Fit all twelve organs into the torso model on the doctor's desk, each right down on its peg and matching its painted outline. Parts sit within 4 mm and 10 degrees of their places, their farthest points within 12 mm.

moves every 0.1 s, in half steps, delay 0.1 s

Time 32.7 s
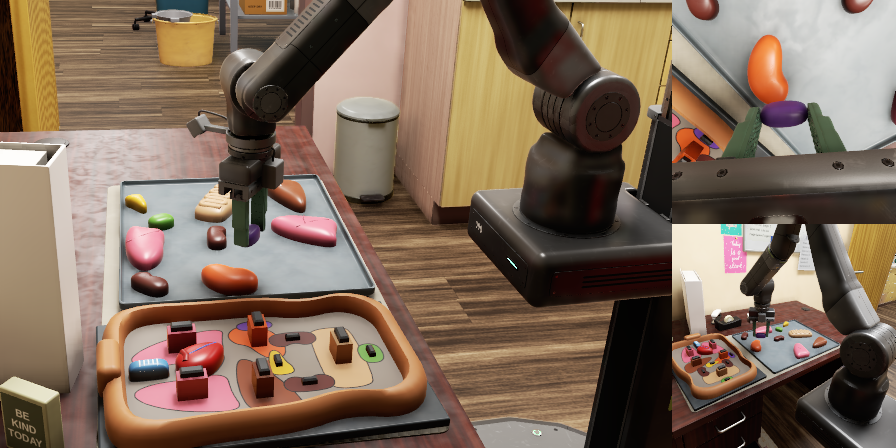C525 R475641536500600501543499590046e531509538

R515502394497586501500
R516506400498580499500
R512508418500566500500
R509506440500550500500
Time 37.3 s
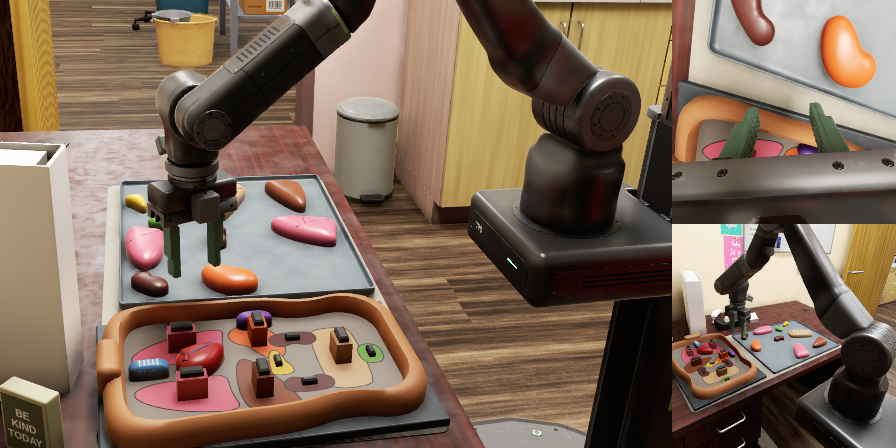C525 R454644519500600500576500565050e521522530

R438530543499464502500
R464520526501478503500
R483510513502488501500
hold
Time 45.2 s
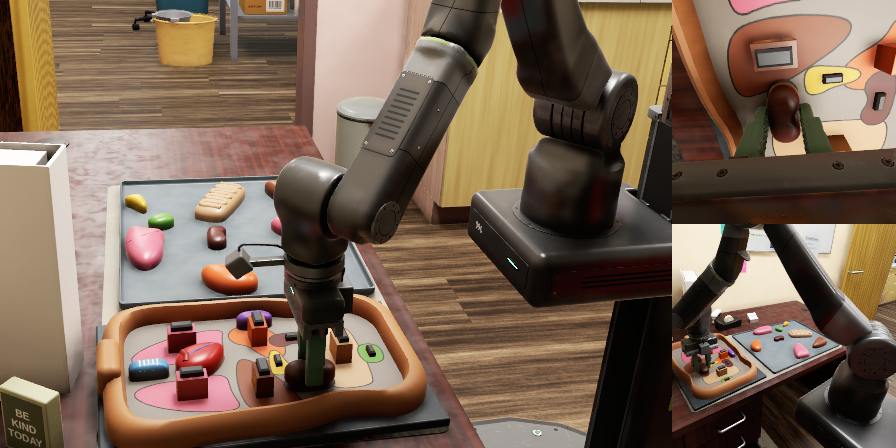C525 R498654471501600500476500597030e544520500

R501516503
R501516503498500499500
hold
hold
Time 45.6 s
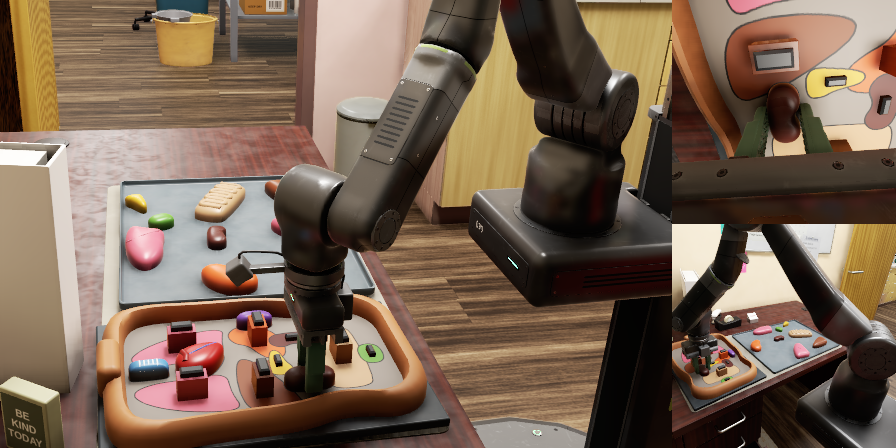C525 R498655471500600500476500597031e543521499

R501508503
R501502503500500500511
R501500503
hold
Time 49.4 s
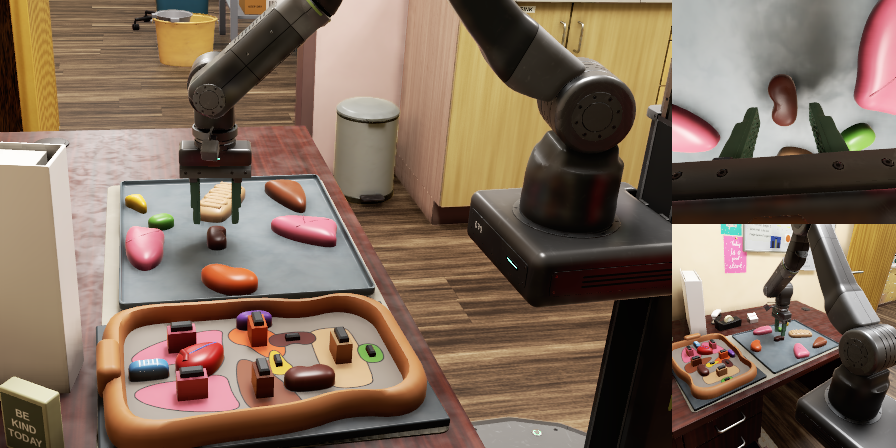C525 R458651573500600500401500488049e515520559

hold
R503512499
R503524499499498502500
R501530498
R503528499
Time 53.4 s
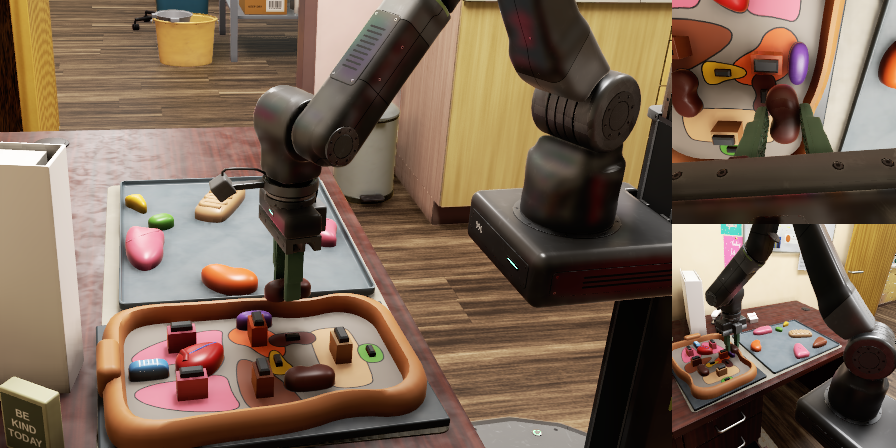C525 R490642500500600500467499594030e541508520

R508502482500512500500
R506500496
hold
hold
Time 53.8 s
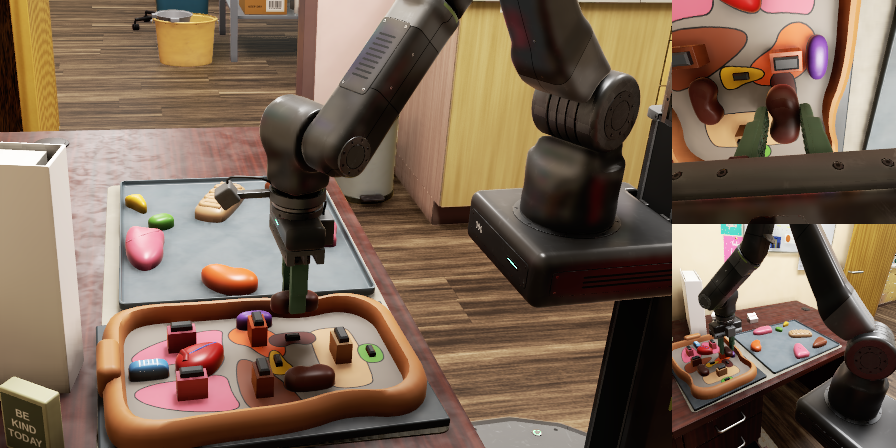C525 R492643496500600500475499597030e543509516

R499498502
R499500502
R501508503
R501516503
R499524502
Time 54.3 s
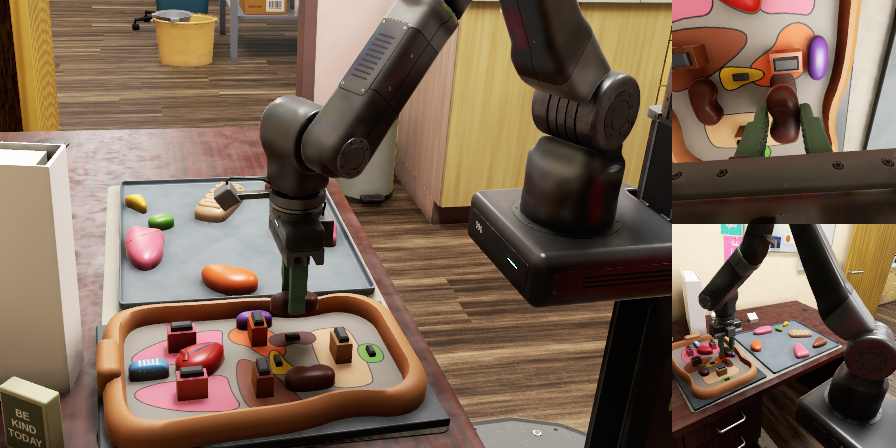C525 R492644496500600500475500597030e542510516

R499528502
R502528501
R502526501
R501524503
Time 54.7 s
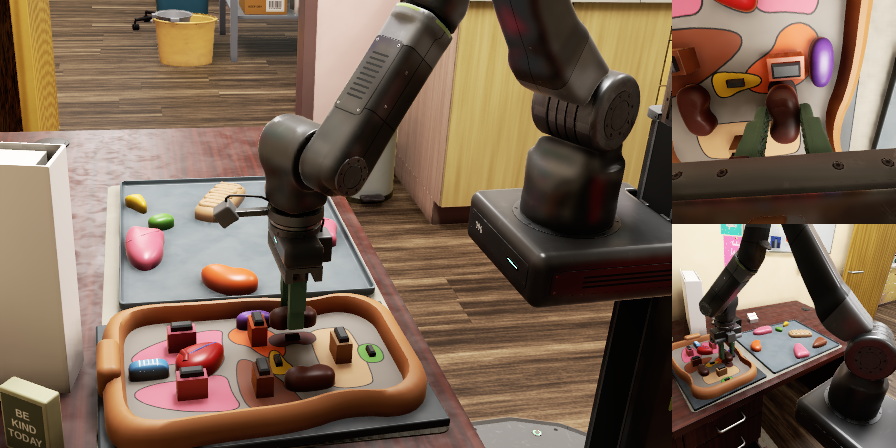C525 R492650496500600500475499597030e539513514

R501520503498500499500
R501518503
R502516501
R502516501
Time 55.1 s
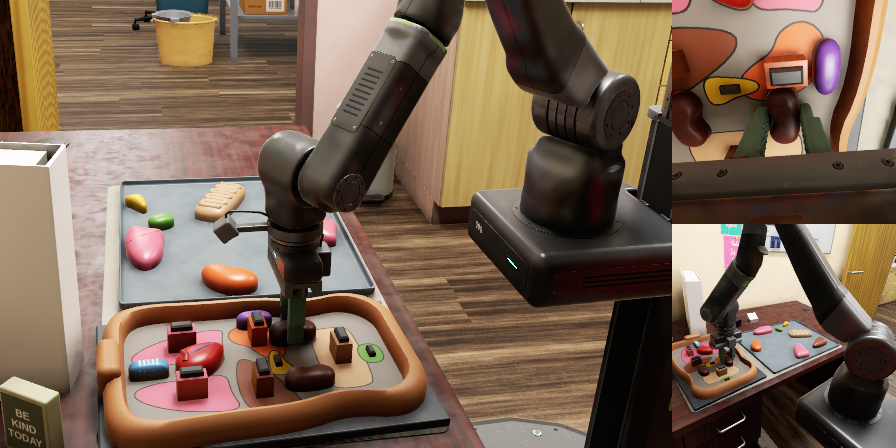C525 R492655496500600500475500597030e537516512

R502516501
hold
R501518503
hold
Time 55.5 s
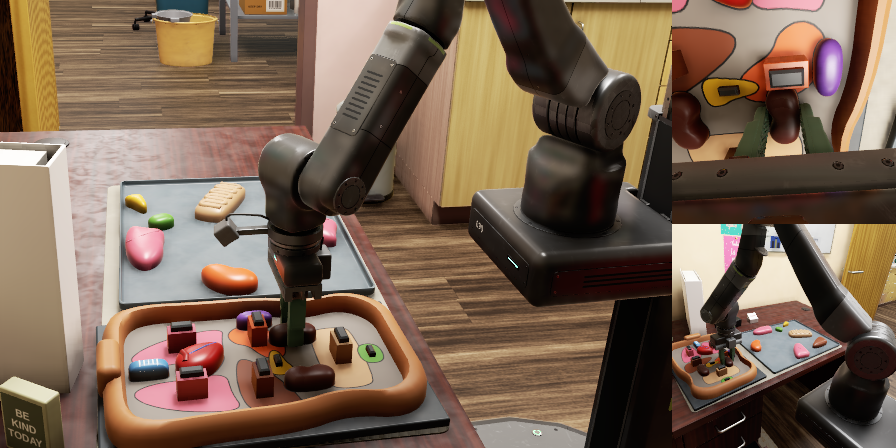C525 R492655496500600500475500597030e536517512

hold
R501508503500500500500
R499502502500500500511
R499500502
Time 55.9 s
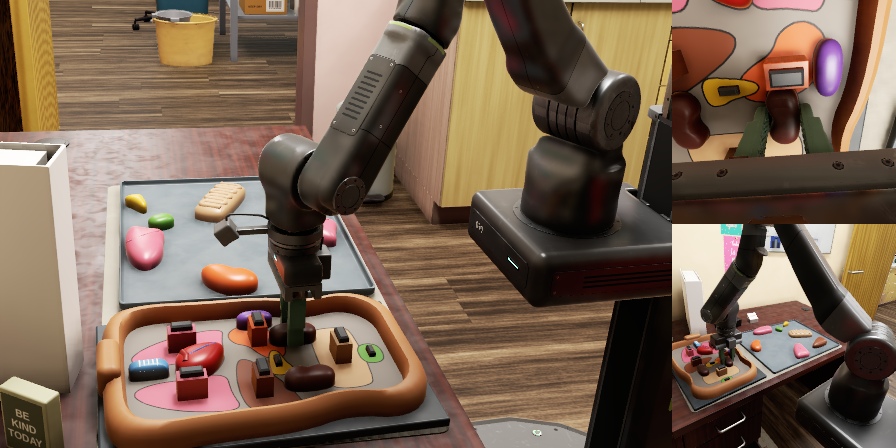C525 R492655496500600499475501597030e536517512

hold
hold
hold
hold
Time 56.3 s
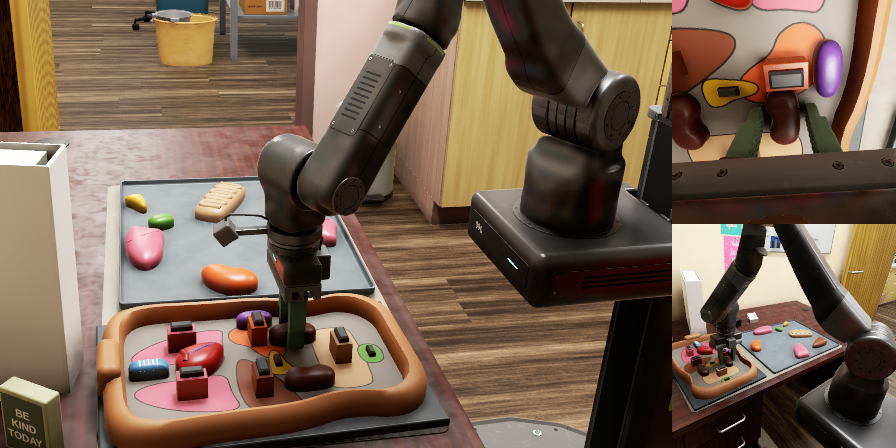C525 R492656496500600499475501597042e536517512

R502496501
R502486501
R501474503
R501452503
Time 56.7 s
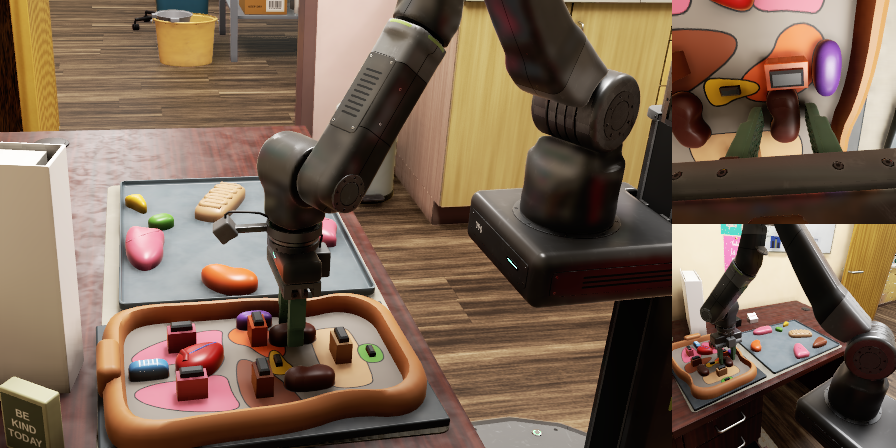C525 R492654496500600499475501597042e537516512

R501436503500500500493
R500446506500502500500
R493468515500504500500
R479486533500510500500
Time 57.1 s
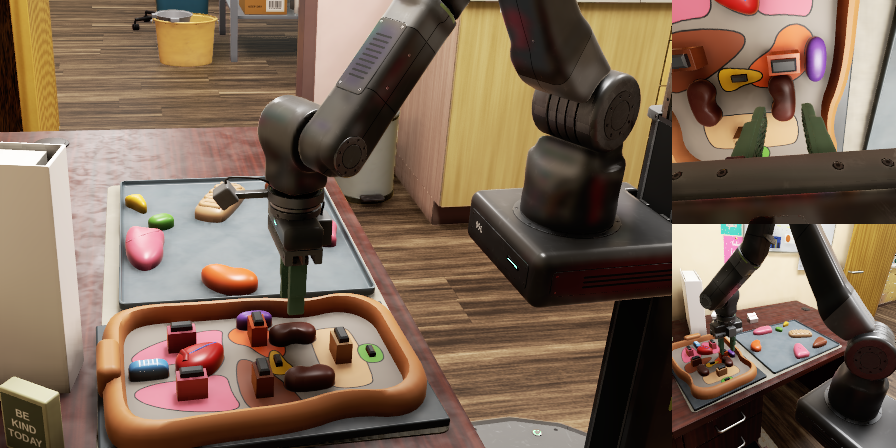C525 R491643497500600499476501597035e542510517

R466496552500516500500
R452498577500524500500
R440498594500530500500
R433500602500532500500
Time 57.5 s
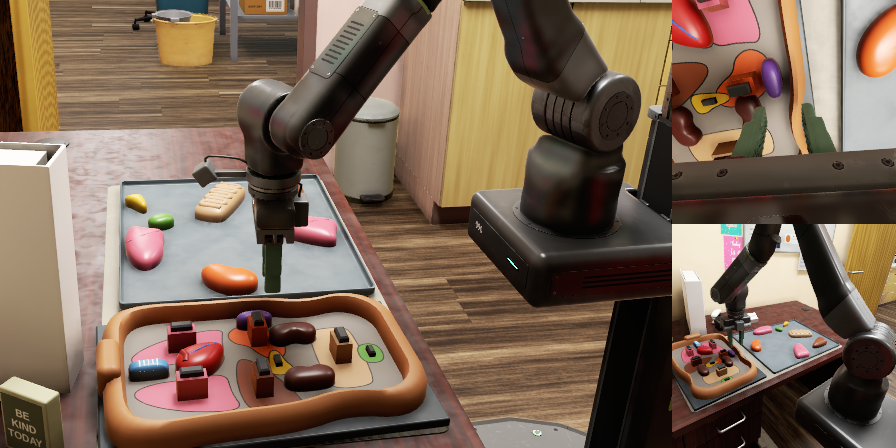C525 R483642510500600499490501600035e538509523

R432500606500532500500
R431500608500534500500
R432498606502534501500
R432500606502534501500
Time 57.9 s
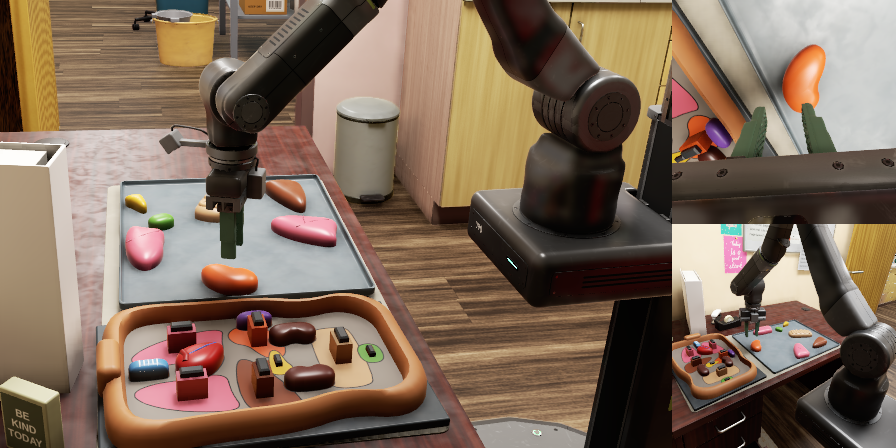C525 R467642533501600499516501599035e528512536

R430500606501534503500
R432500606502534501500
R432498606500534500500
R432498606500532500500
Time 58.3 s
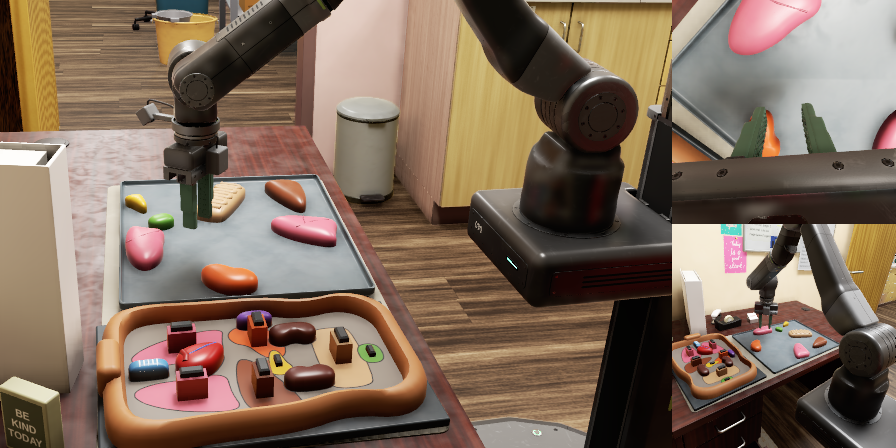C525 R452642556500600499540500591035e519518548

R432500606502532501500
R431502604502534501500
R431506604502534501500
R434518601500532500500
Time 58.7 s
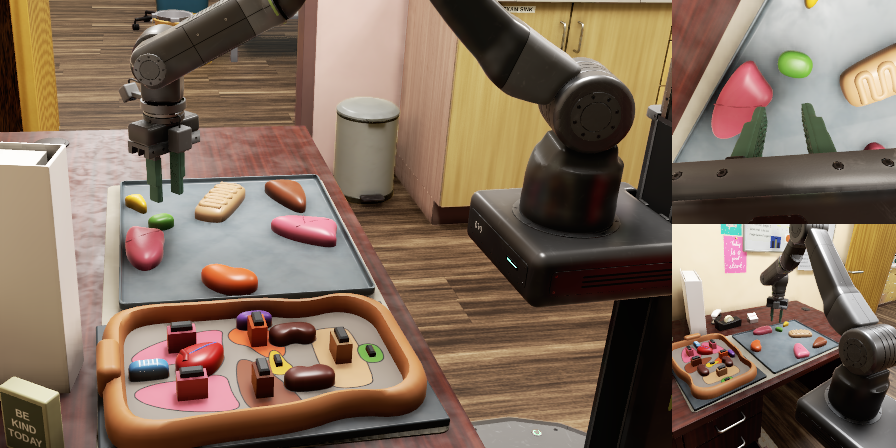C525 R436643579501600500562500578035e510527561

R440528594499530502500
R452532577501524503500
R464530558502518501500
R479520533502512501500
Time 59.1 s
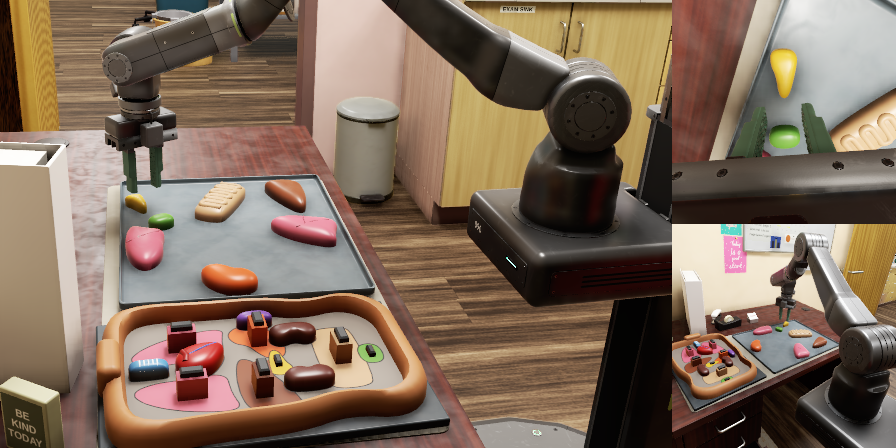C525 R424649598501600499577500564035e501542572

R491510514
R497500501
hold
hold
R503508499
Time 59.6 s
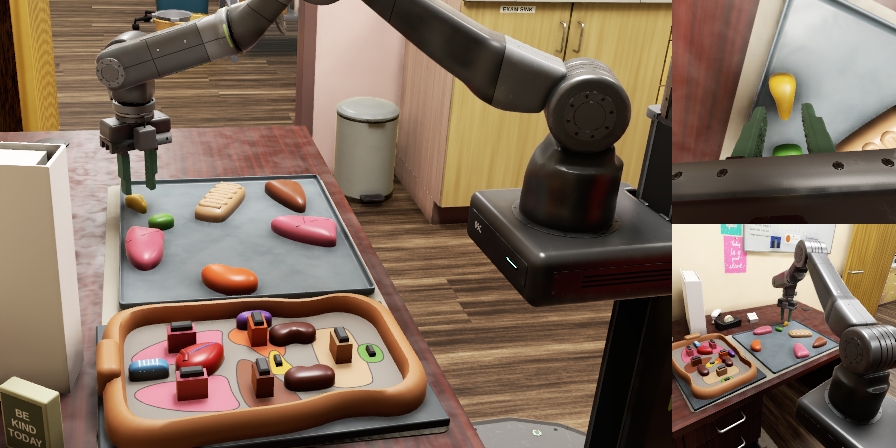C525 R422651602500600500579500561035e498548575

R503516499499500502500
R503520499
R503518497
R501514496
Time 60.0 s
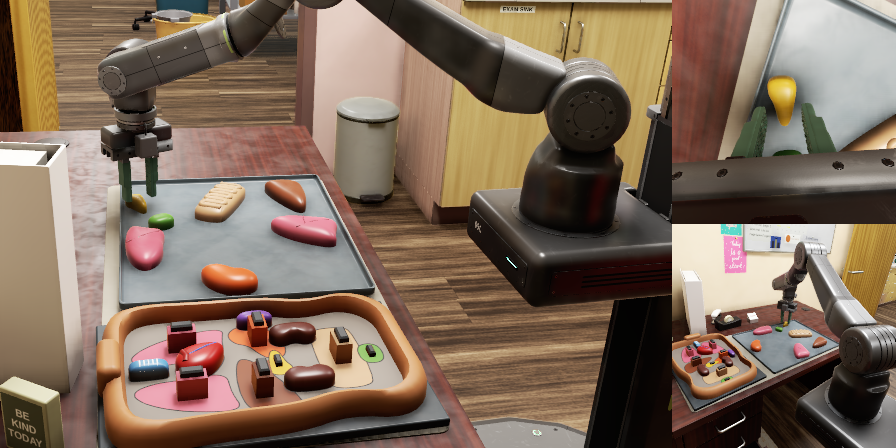C525 R422655602500600500579500561035e498549575

R501508498
R504502501
R508498502
R509496505
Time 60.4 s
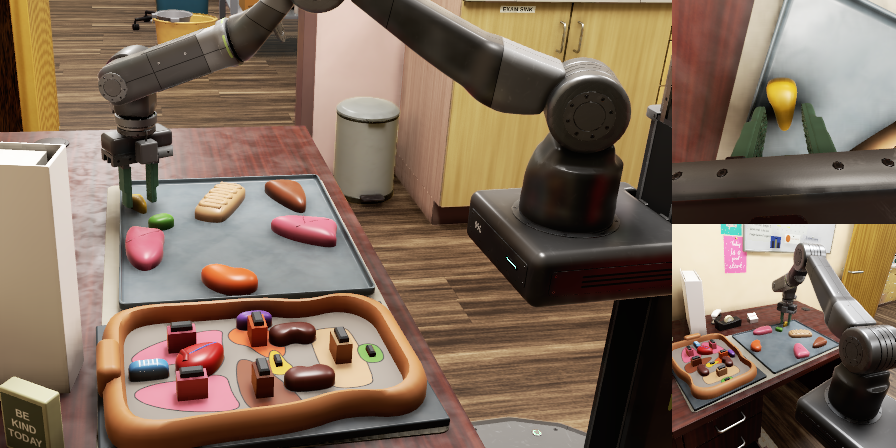C525 R422657602500600500579500561035e497551575

R511498506
R511498506
R508496502
R501492498
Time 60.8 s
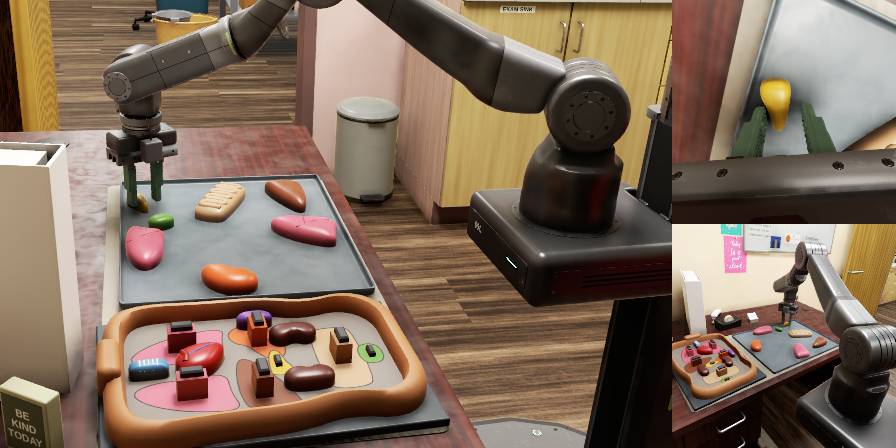C525 R424657603500600500579500561035e498549576

R496488494
R496478494
R501472498
R503476499
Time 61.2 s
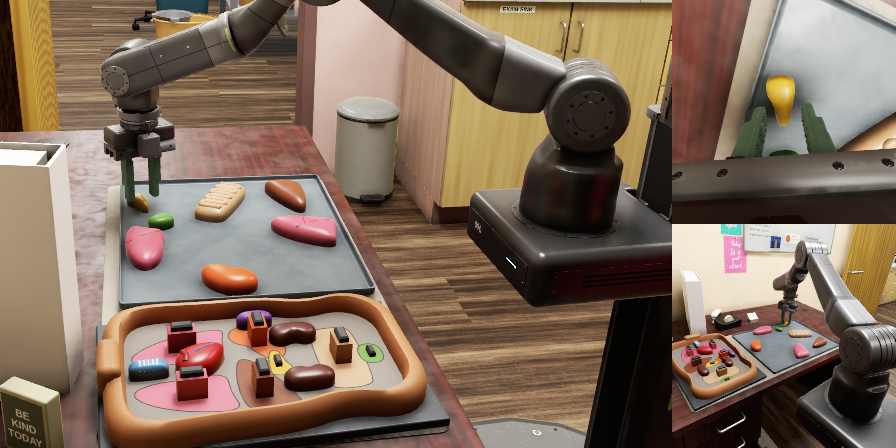C525 R423654602500600500579501561035e498549576

R503484499
hold
hold
hold
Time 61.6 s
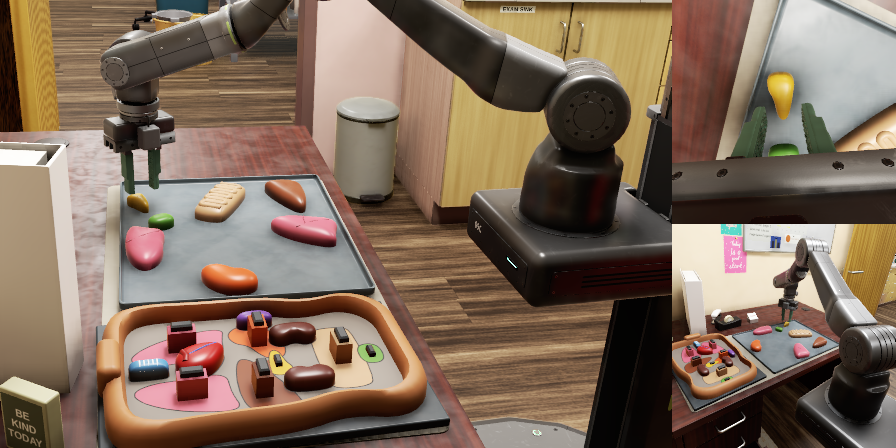C525 R423651603500600500579500561035e499547575

R501510498
R501524498
R501530498
R500526500502500501500
R500518500
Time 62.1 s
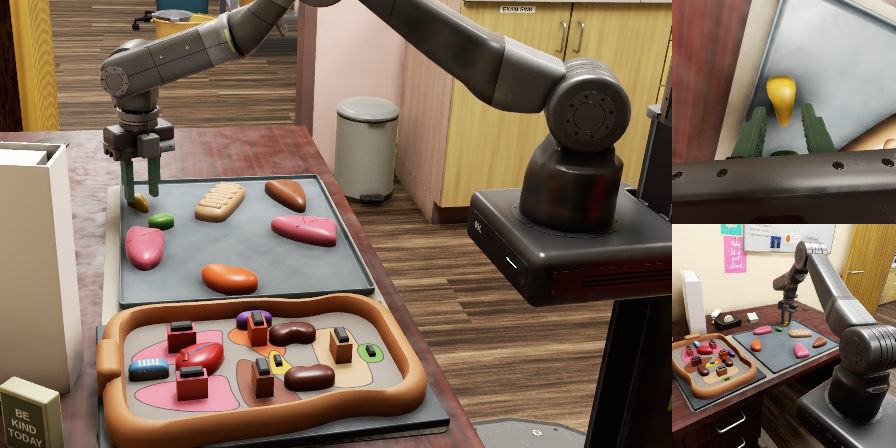C525 R423656602500600500579500561035e498549576

R501510498
hold
hold
R503498499500498500465
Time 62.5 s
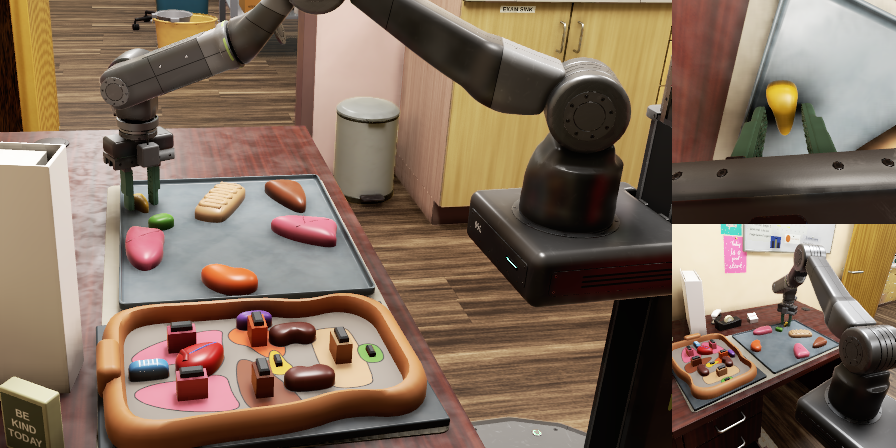C525 R422659602500600500579500561035e497551575

hold
R503498499500500500500
hold
hold
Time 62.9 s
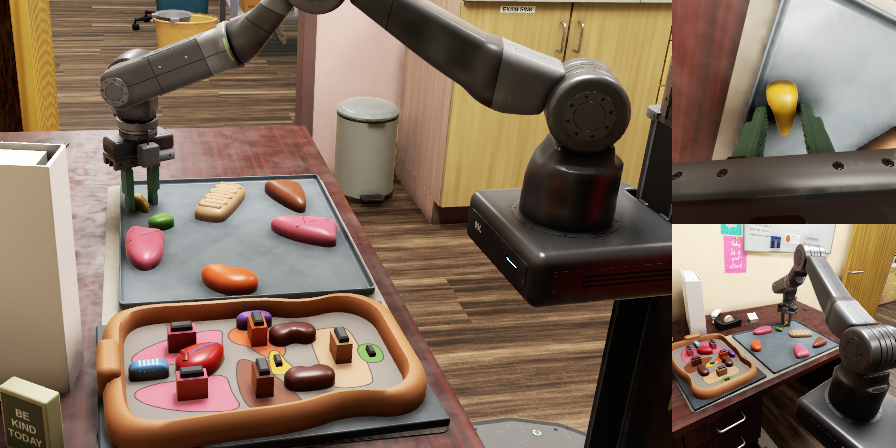C525 R422659602500600500579500561024e497551575

hold
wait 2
R503488499
R503474499
R503446499
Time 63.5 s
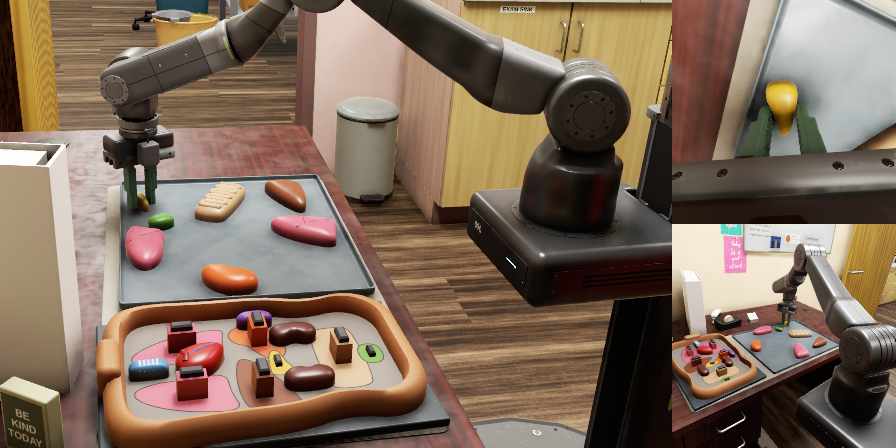C525 R422657602500600500579500561023e497551575

R503424497
R508424488500492500500
R515444473501482498500
R527468450500468500500
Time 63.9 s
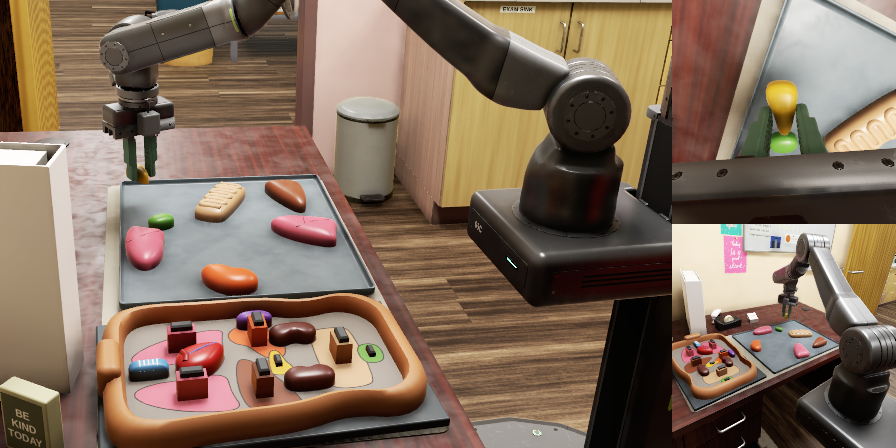C525 R423643601500600500576500565023e501543574

R542488428500452500500
R554496406500438500500
R560498391500428500500
R564498386500422500500
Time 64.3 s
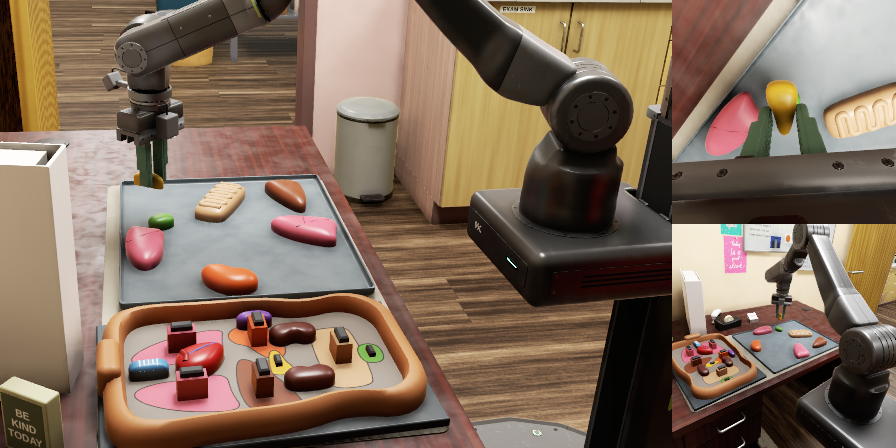C525 R432641584500600500545500589023e507532566

R567498385501422498500
R565498384499422497500
R565498384498422499500
R565498384498422499500
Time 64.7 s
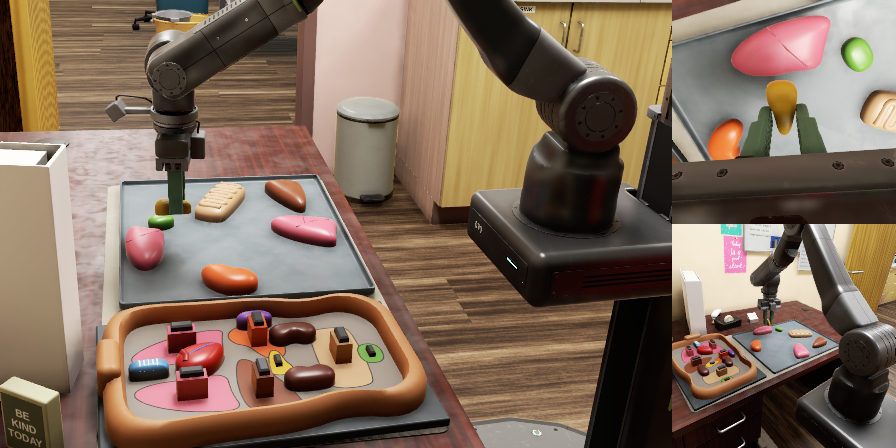C525 R446641558500600500487500599023e515522553

R565498384500420500500
R565498384500420500500
R565498384498422499500
R564498386498422499500
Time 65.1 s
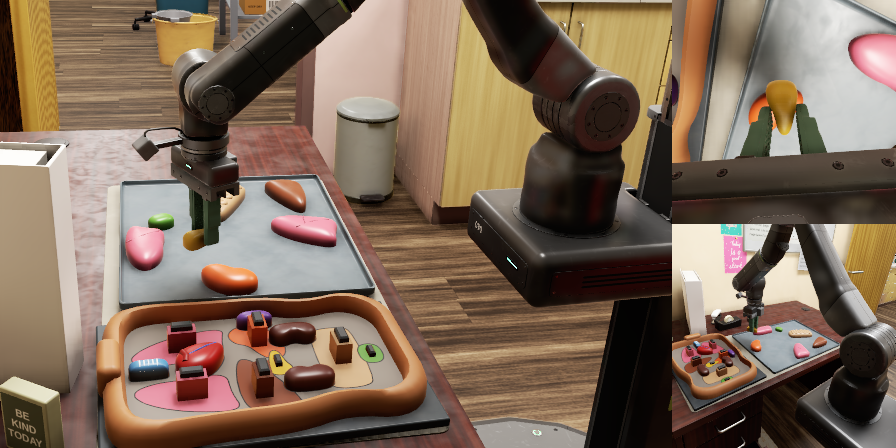C525 R459641536500600500439500579023e523515539

R566500387500422500500
R564500386500422500500
R564500386499422497500
R561502389499424497500
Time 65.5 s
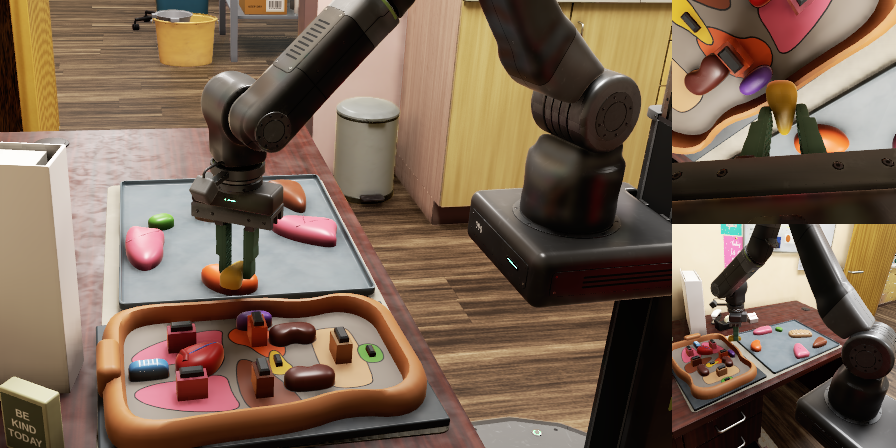C525 R474641507500600501403500523023e532513525

R559504397498430499500
R548506417498442499500
R536506440498458499500
R522504465498474499500
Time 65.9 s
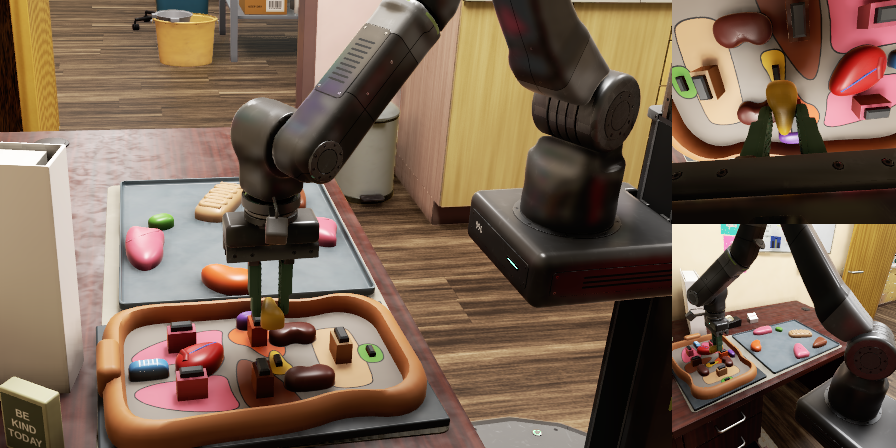C525 R486642487501600500403501475023e540513514

R509500484500488500500
R503500497500496500500
hold
R501498503
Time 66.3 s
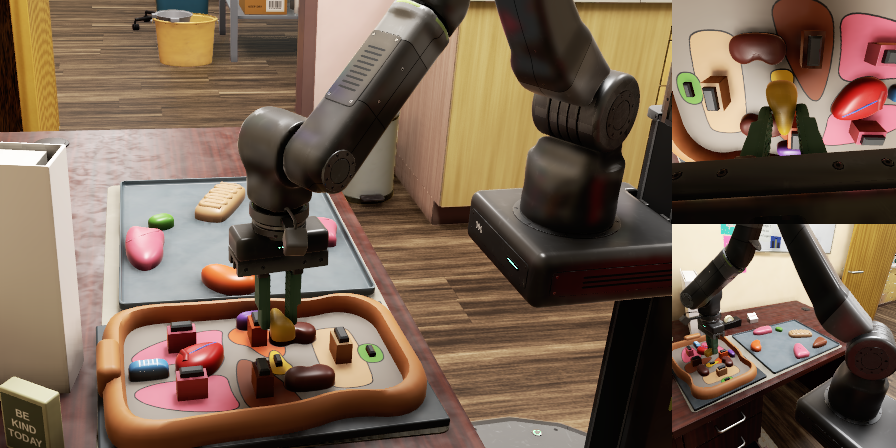C525 R488643483501600500406501466023e541514511

hold
hold
hold
R501498504
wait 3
R501508503499500502500
